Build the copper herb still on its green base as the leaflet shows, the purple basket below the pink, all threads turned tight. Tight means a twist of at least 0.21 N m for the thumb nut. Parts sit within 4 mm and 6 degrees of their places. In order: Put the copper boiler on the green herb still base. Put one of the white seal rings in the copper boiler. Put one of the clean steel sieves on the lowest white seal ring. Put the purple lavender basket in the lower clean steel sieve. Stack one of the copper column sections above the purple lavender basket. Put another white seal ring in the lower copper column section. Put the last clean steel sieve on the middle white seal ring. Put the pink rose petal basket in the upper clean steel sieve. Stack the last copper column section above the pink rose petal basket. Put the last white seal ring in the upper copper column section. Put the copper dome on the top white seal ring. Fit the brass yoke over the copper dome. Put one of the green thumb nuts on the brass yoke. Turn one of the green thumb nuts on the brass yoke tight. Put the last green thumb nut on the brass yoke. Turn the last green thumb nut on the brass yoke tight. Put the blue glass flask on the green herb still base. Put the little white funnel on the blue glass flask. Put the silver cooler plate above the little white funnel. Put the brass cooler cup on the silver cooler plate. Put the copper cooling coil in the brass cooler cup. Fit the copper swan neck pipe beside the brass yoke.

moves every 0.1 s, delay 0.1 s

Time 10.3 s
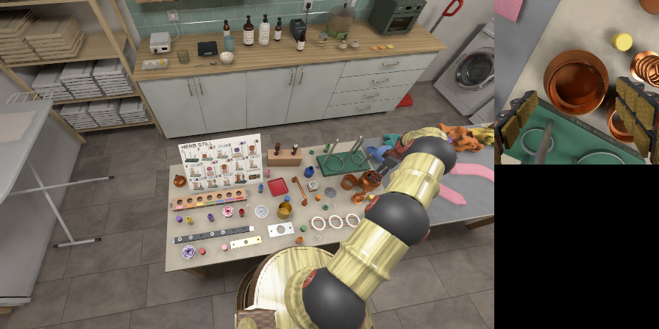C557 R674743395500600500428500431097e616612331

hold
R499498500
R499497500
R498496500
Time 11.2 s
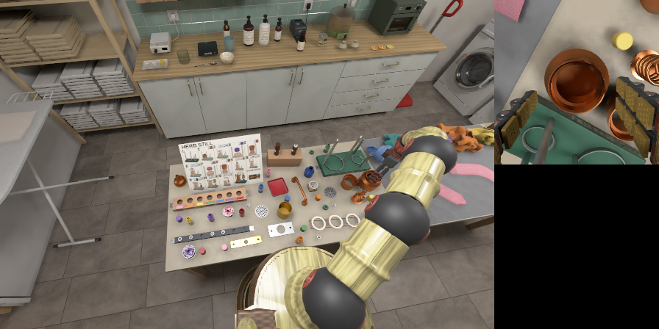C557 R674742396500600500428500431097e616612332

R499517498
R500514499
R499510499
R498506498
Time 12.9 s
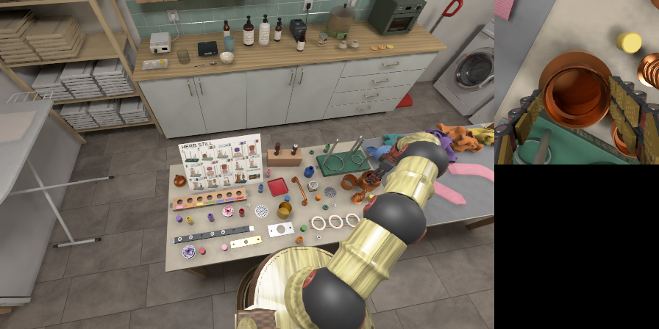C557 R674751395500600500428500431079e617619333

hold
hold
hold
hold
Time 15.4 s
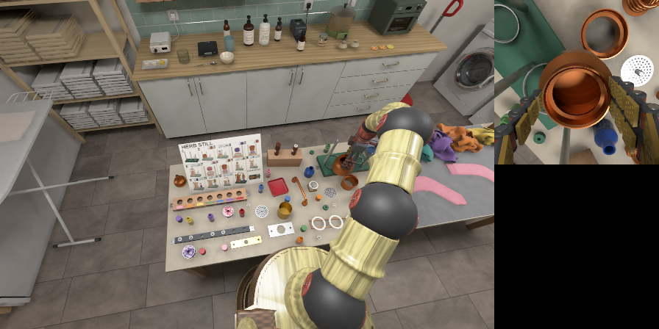C557 R633732411500600500463500407079e594596340

hold
R499497502
R498497505
R496497512
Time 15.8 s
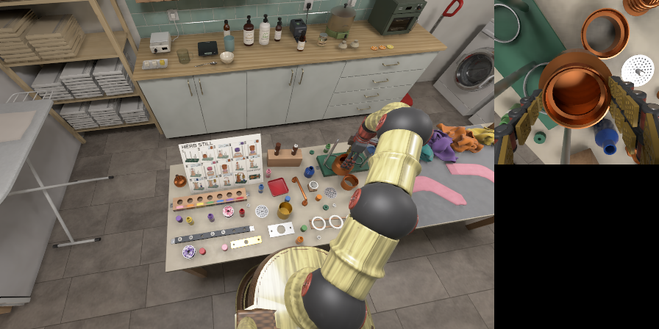C557 R634732412500600500463500407079e593596340

R494498518
R494498524
R495498525
R495499521
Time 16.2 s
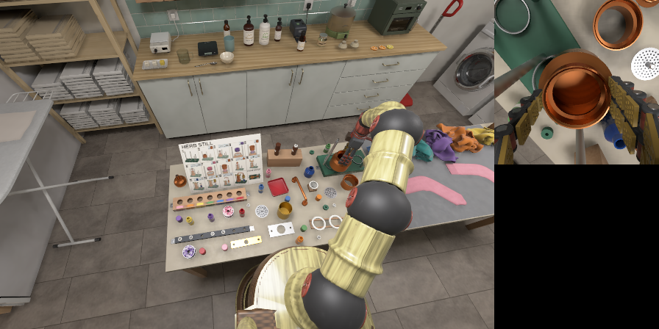C557 R632733420500600500462500407079e592603345

R496499515
R497502508
R499505503
R499509499
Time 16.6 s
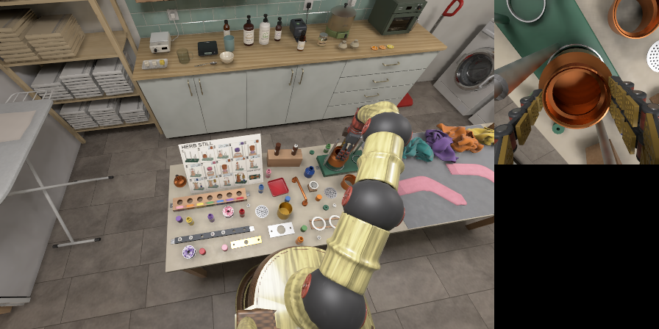C557 R631735426500600500463500407079e592608346

R499510498
R499510499
R499510499
R499509498
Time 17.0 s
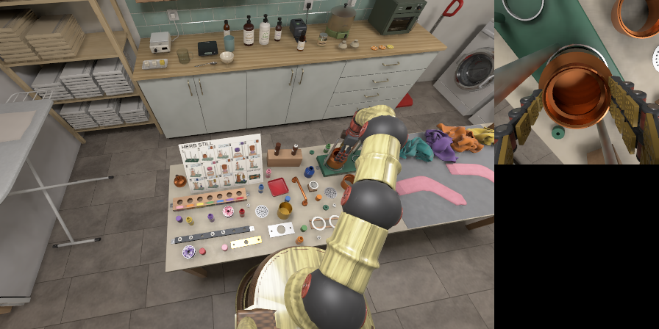C557 R631740426500600500463500407079e592612348

R499507498
R499502499
R499499499
hold
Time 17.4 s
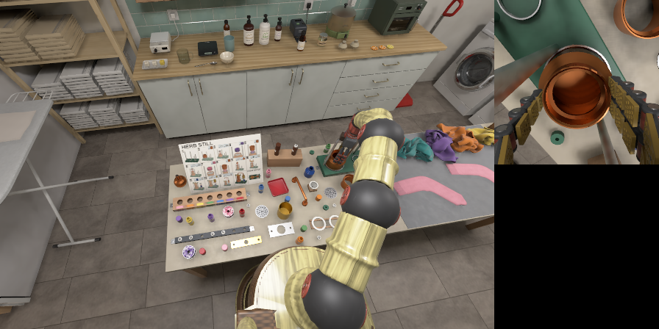C557 R631743426500600500463500407079e592614348

hold
R499500498500500500515
hold
hold
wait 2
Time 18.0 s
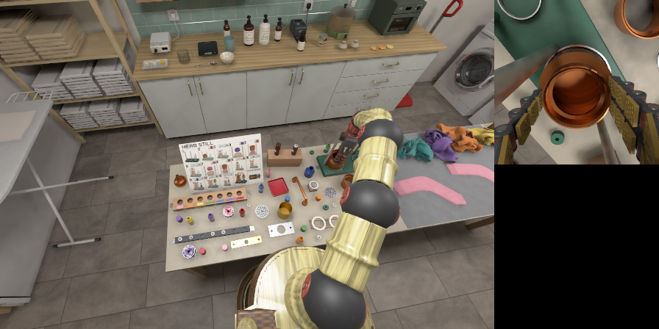C557 R631743427500600500463500407080e593614349

hold
hold
hold
hold
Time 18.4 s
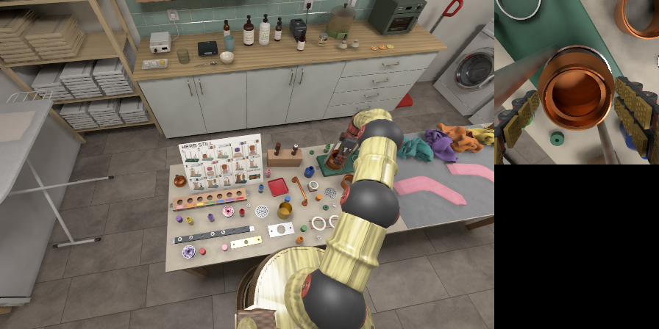C557 R631744426500600500463500407094e592614348

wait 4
R499498498
hold
hold
hold
R499488498
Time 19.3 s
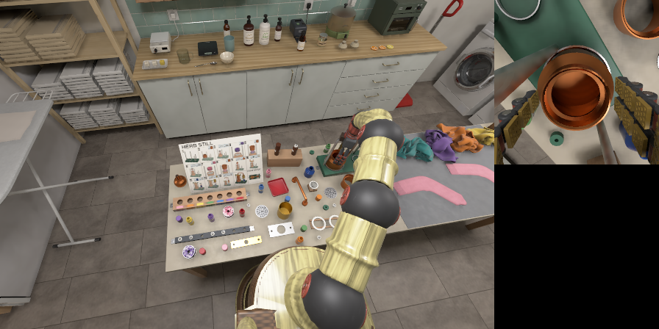C557 R631744426500600500463500407094e592614348

R498478497
R496467493
R493466485500499500500
R489474474500498500500
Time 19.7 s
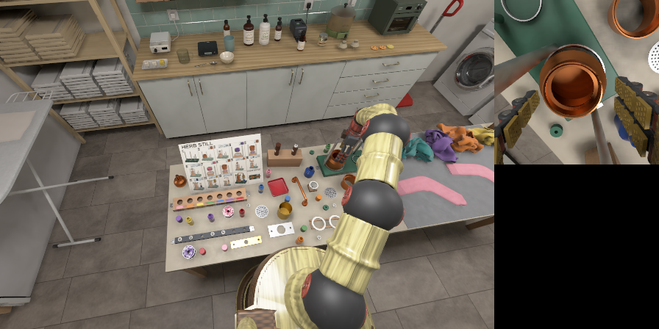C557 R630733423500600501463501407094e591603345

R485487463499497500500
R481500455499497500500
R479507452500497500493
R478511449499497500500
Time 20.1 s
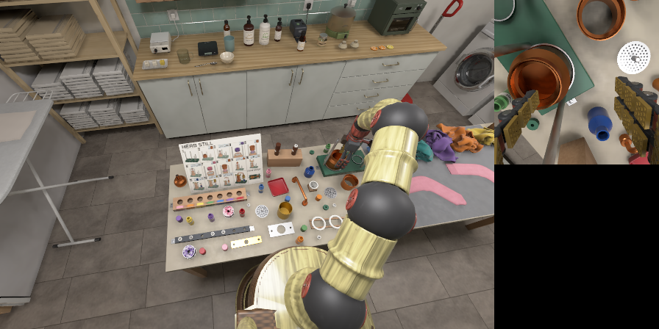C557 R623732407501600501467501406094e588590339

R478511449499497500500
R478510450499497501500
R478511449499496501500
R479511449499496500500
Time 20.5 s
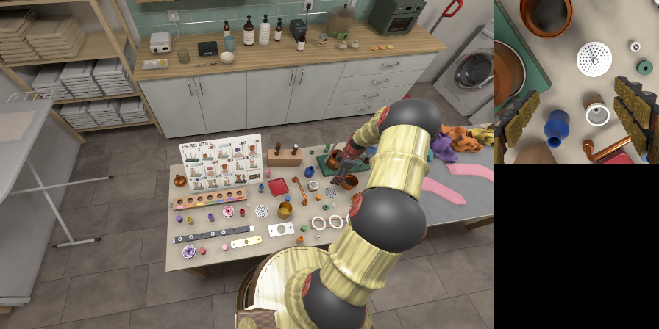C557 R614737387500600500471501404087e586583332

R478511449499497500500
R478510450500497500500
R479511449500497500500
R479511449499497500500
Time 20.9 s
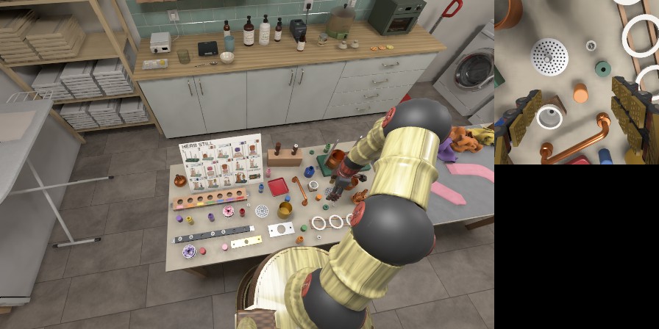C557 R606743366501600501476501403087e585579327

R479511449499497501500
R478511450499497501500
R479513450500497500500
R482518458500497500500
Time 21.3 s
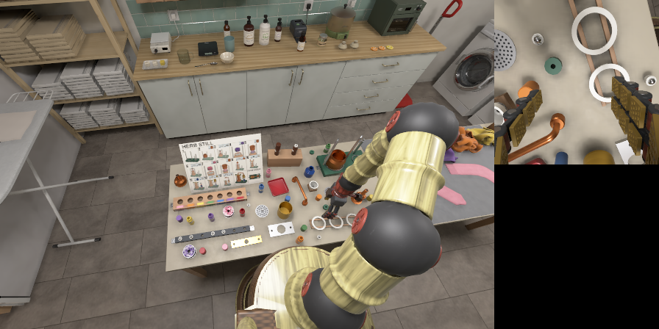C557 R597749346500600500480500402087e585578323

R486524467
R492524482499499500500
R496520492
R499510498
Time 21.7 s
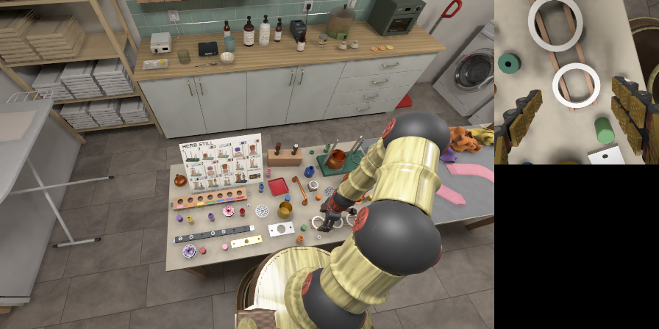C557 R594758337500600500482500402087e587586326

hold
hold
R498498498
hold
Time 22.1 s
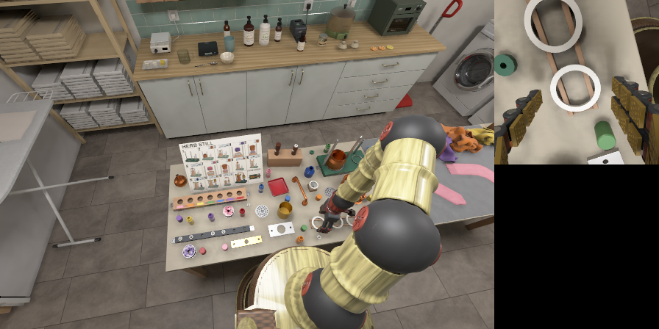C557 R593759337500600500482500402087e587587325

hold
hold
hold
R499506500501494500500
R498514501501489500500
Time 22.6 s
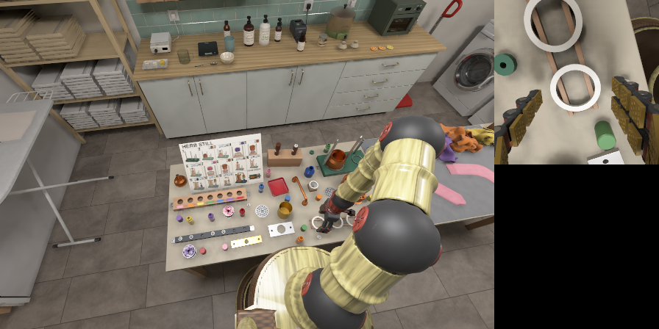C557 R593760337500600500483500401087e587588326

R498516500500491500500
R499511500
R500504499
hold
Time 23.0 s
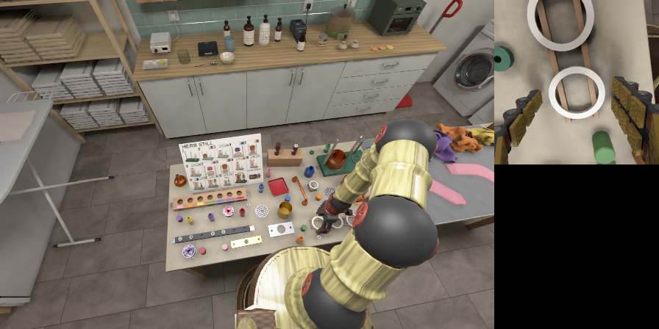C557 R593766337500600500493500400087e587593327

hold
R499499499500500500472
R499499500
hold
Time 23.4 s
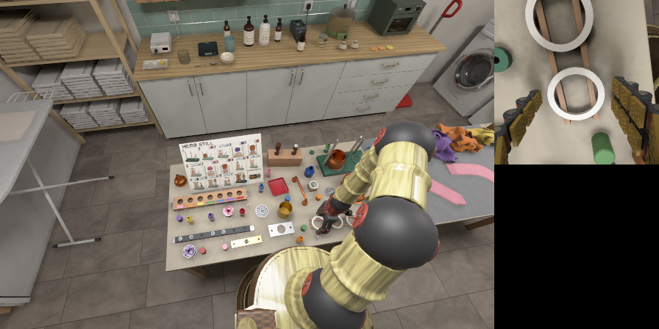C557 R593766338500600500493500400087e587593327

hold
hold
hold
hold
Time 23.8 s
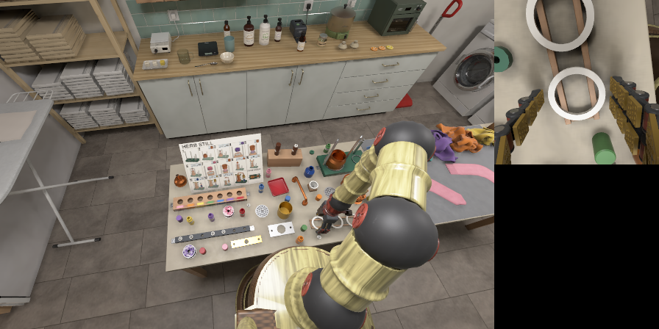C557 R593766338500600500493500400075e587593327

hold
hold
hold
hold
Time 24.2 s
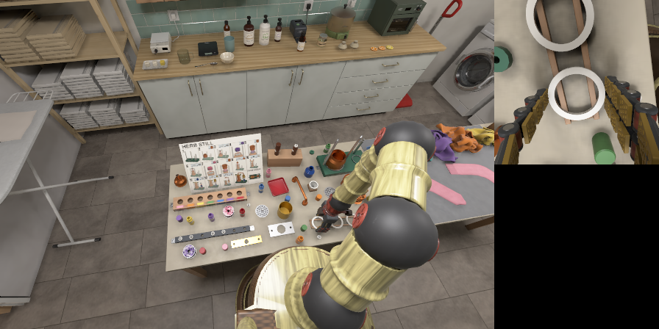C557 R593766338500600500493500400070e587593327

hold
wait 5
R500499500
hold
hold
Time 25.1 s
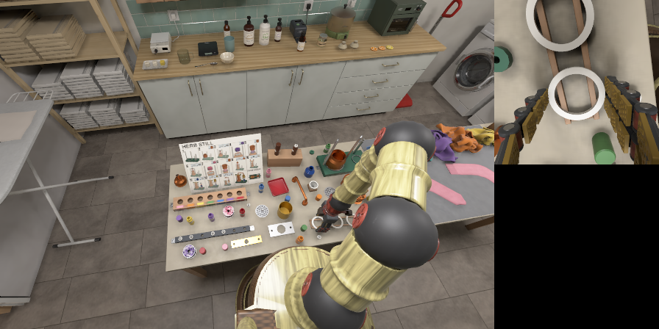C557 R593766338500600500493500400070e587593327

R499499499
R499498499
R499490499
R500479501
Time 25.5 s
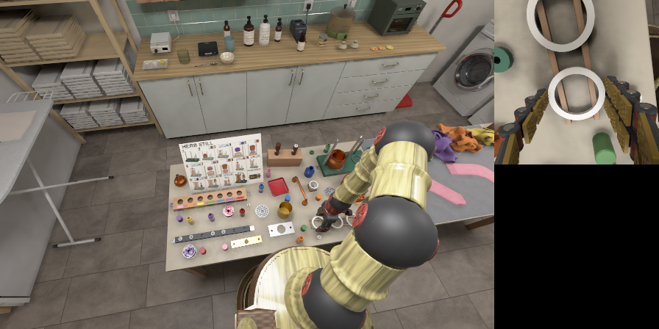C557 R593765338500600500493500400070e587592327

R504469508500501500500
R509465516500502500500
R513466524500503500500
R517471532500503501500
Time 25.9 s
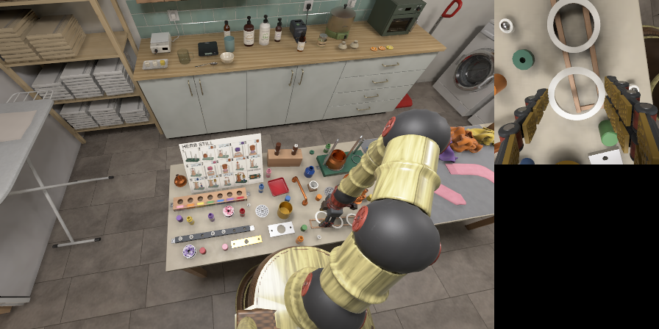C557 R597752344501600500490500400070e586581325

R521478539500504501500
R524485545500505500500
R525489547500505499500
R526489548500505499500
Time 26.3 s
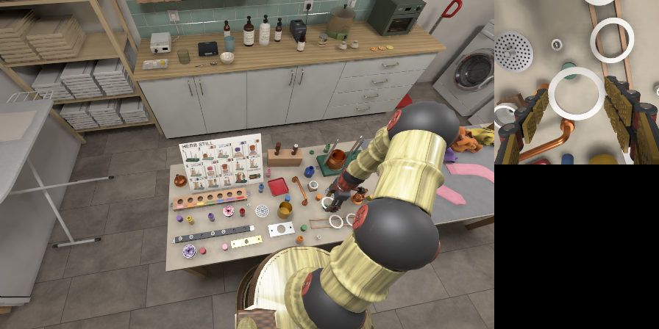C557 R606745362500600500484500401070e587580327

R526488547501505500500
R526488547501506500500
R525489547501506499500
R525489548501505499500
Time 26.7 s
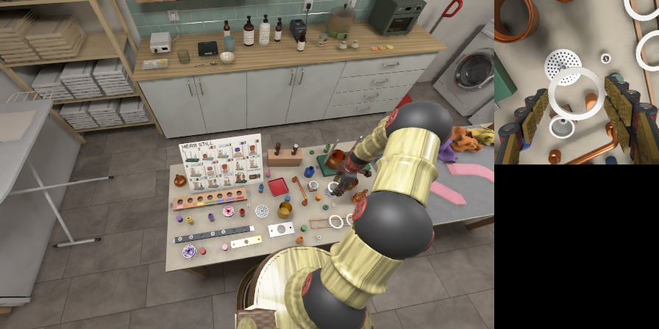C557 R617741381500600500476499403070e589584332

R523489548501505499500
R522489549501505500500
R520490550501505500500
R518493551501505499500
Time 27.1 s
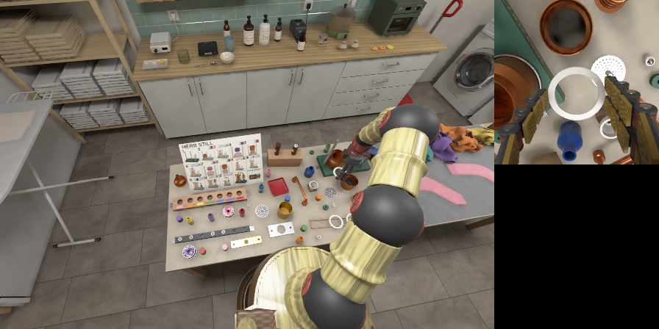C557 R627737402499600499469499405070e592593338

R513495550501505499500
R508496549501505499500
R503496541
R499497529
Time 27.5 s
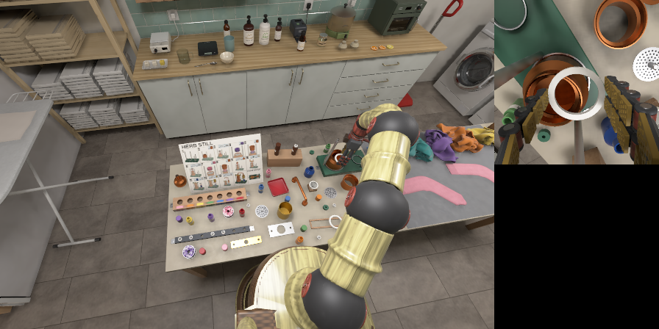C557 R631736422500600499463499407070e592606345

R497497515
R498497504
Re504503508
Re503503509
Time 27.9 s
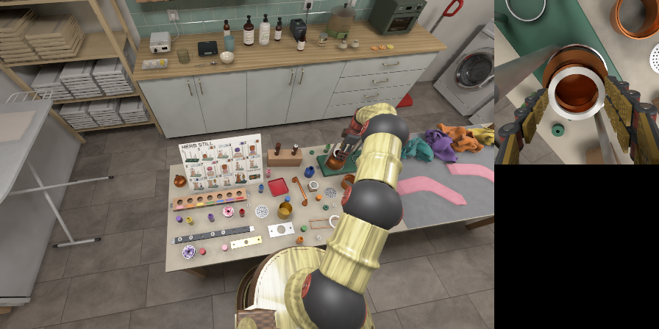C557 R631736426500600500463500407070e592608347

Re504504508
hold
hold
R499498499
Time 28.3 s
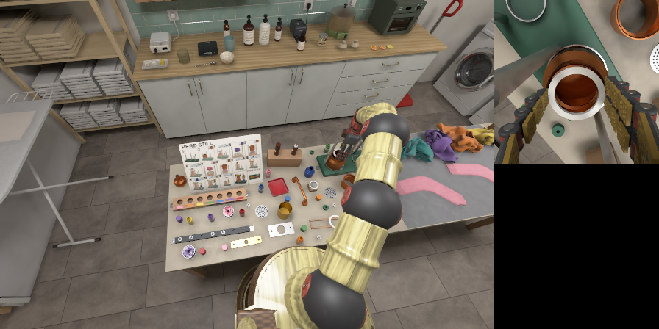C557 R631736426500600500463500407070e592608347

R498501499
R498503500500501501500
R498505499
R499503499500500500500
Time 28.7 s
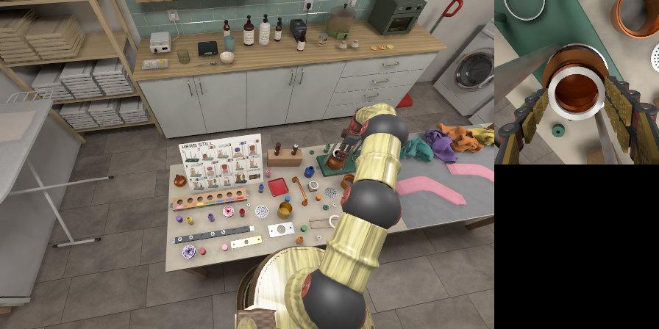C557 R631738427499600500463500407070e592610348

hold
R499498499
hold
hold
hold
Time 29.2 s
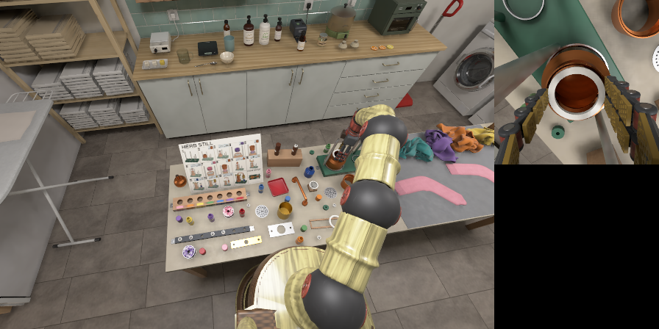C557 R631739426500600500463500407070e592610348

hold
R499497498
hold
hold
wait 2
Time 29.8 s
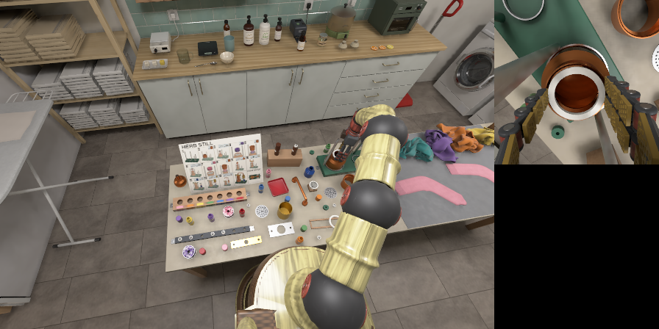C557 R631739426500600500463500407070e592610348

R499497499500500500513
hold
hold
hold
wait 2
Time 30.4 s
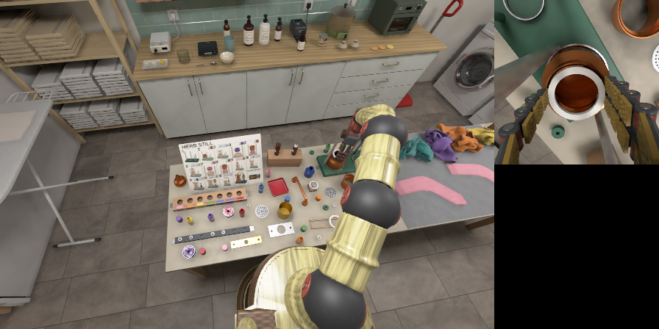C557 R631738426500600500463500407073e592610348

hold
hold
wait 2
R498488498
R495478498
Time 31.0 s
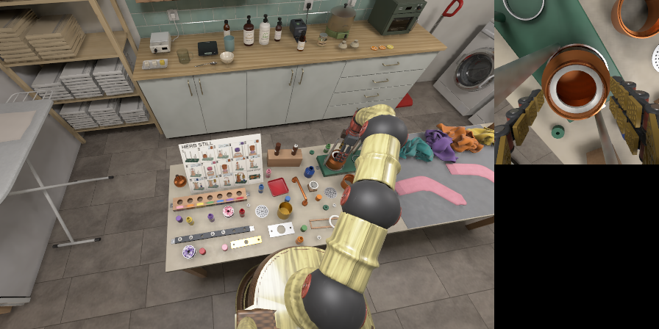C557 R631738426500600500463500407083e592609348

R485471497
R472475494
R459485491
R451497487500500500460
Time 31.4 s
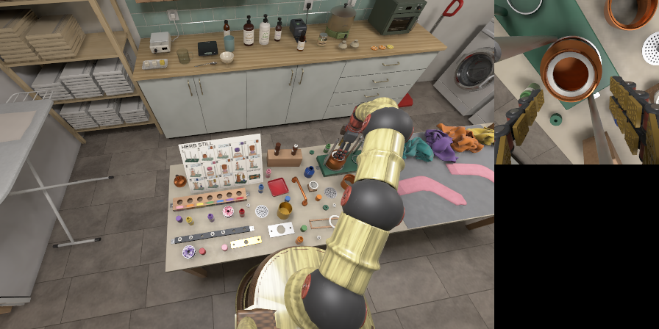C557 R623728425500600500463500407083e586597346

R448505481500500500460
R448506477500500500460
R449506472
R451506469
